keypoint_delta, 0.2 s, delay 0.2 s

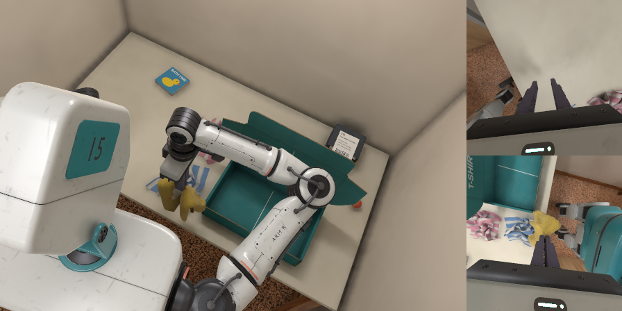R -42 900 387, -4 100 -8, -42 -8 -90, 3. L -286 1086 600, 6 100 7, 61 -9 79, 35. Base. Camera 1179, 9 88 47, 99 -11 0

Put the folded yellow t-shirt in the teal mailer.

R499500501498499495502500503 L498500500501499499501500499 B500500479
